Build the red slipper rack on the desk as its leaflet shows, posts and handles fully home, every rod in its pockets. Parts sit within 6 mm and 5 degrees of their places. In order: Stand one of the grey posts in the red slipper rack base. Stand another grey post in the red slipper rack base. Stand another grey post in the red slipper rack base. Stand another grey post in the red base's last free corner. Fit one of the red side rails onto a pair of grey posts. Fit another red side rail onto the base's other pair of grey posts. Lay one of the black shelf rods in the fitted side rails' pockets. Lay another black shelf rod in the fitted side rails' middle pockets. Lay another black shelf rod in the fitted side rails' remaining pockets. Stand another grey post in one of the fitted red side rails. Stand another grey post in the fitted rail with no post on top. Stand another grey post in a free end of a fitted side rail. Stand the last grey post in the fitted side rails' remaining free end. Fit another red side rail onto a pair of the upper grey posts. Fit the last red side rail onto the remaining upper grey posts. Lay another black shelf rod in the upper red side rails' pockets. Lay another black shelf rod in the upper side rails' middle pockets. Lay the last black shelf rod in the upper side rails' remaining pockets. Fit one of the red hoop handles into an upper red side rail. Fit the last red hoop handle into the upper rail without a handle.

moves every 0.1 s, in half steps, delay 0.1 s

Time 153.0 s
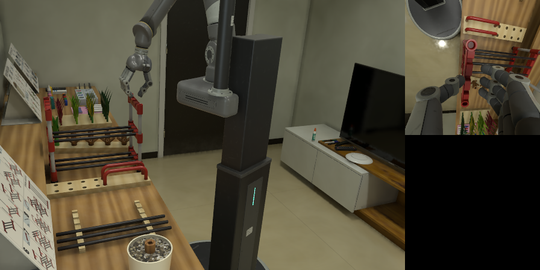C521 R429616674485599496413485454032t500471676i530526678m500527678r470526678e501472665

R506508395504478499500
R508518396506478500500
R508522394506478500500
R507524393506478498500
R504524396504476499500
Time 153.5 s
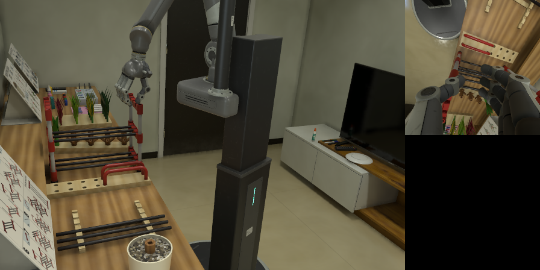C521 R431618645486599499424489436032t500471676i530526678m500527678r470526678e499470652

R505522399504476499500e462508481
R508522401506476498500e459510478
R508522401506476500500
R506522397506476500500
R508522394506474498500
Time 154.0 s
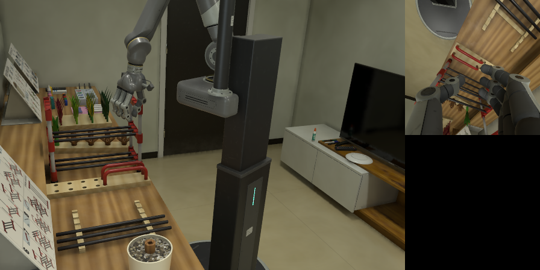C521 R433625617488599502441494420032t500471676i530526678m500527678r470526678e488472644

R508524394506474498500
R508524396506474498500
R508522394506474498500
R508522394505472496500
R508522394505472496500
